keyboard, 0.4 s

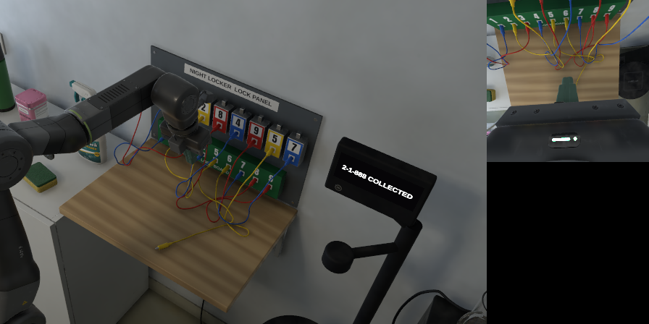R -35 763 896, 16 95 27, 86 -1 -50, 0. Base. Camera 1858, 8 65 76, 99 -12 0

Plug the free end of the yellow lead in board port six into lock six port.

> a23 f9 s31 k3 j2
